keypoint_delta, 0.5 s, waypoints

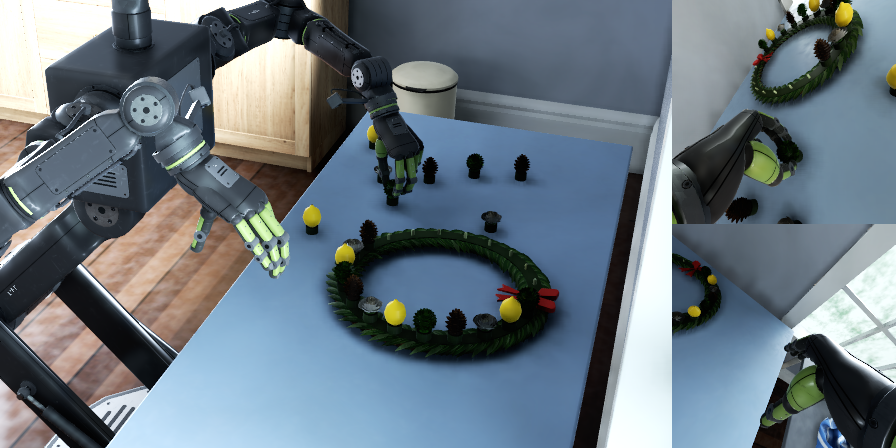R -115 699 1138, 0 100 0, 95 0 -31, 96, tips 15 -12 123, 21 106 124, 4 106 125, -13 107 122, -28 104 102. L 128 951 1811, 0 100 0, -55 0 83, 27, tips 15 -27 124, 24 -69 125, 6 -69 125, -10 -40 63, -21 -40 56. Base. Camera 1775, 1 50 87, 100 -2 0

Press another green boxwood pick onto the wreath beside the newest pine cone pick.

R500500500500500500500500500 L500474500509500488492500512t503474491i498514496m500513495r500499494l500499496 B500500500
